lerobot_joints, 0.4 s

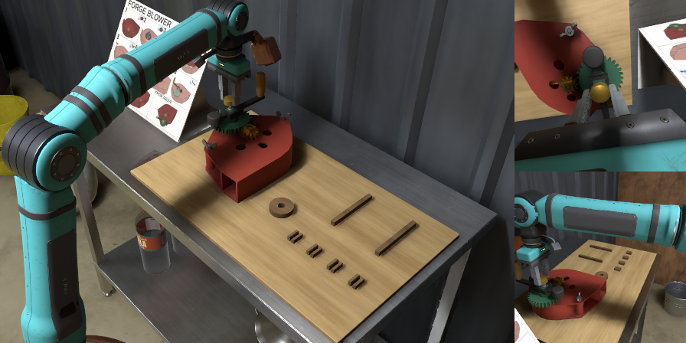R joints -22 6 81 0 92 9, 674 242 168, 0 0 -100, -22 97 0, 33. Base. Camera 47 -880 959, 42 66 -63, 84 -54 0
{"j1.pos": -21.6, "j2.pos": 6.3, "j3.pos": 81.2, "j4.pos": -0.1, "j5.pos": 92.4, "j6.pos": 8.7, "grip.pos": 30, "forward.pos": 0.0, "left.pos": 0.0, "turn_left.pos": 0.0}

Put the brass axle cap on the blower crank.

{"j1.pos": -21.5, "j2.pos": 6.2, "j3.pos": 81.4, "j4.pos": -0.1, "j5.pos": 92.3, "j6.pos": 8.6, "grip.pos": 21, "forward.pos": 0.0, "left.pos": 0.0, "turn_left.pos": 0.0}
